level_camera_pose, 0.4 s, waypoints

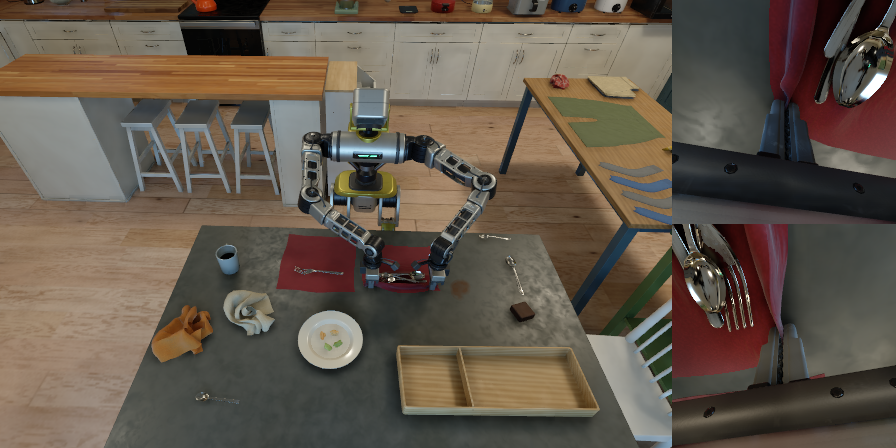R 124 1197 954, 0 100 0, -6 0 -100, 2. L 356 1197 944, 0 100 -1, 7 1 100, 2. Base. Camera 1210, -1 68 73, 100 1 0
R531799489500600500494500400002 L589799486500600499507501600002 B500500500

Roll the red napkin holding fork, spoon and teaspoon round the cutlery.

R531799489500600497494497400004 L589800486500600497507503600004
